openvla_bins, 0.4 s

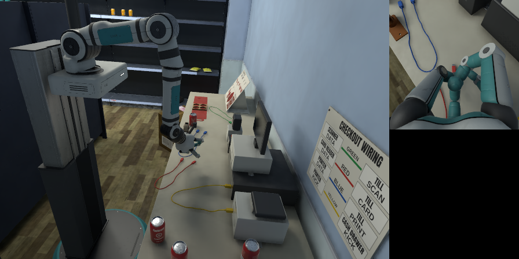R -5 107 1235, 41 43 81, -2 89 -46, 36, tips 0 17 121, 19 -10 106, 23 31 147, 14 -18 88, -37 -12 147. Base. Camera 760, 5 -88 -46

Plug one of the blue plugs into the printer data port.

104 104 163 131 87 98 59 128 128 128 128 128 128 128 128 128 128 128 128 128 128 128 128 128 128
